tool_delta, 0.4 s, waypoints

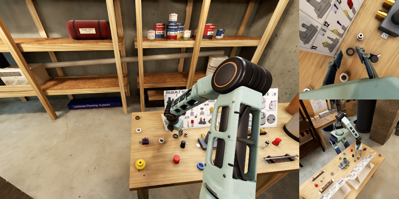R 183 644 561, 26 92 31, 77 0 -64, 54. Base. Camera 697, 0 56 83, 100 0 0

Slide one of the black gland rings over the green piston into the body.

R488501527500500500496 B500500500
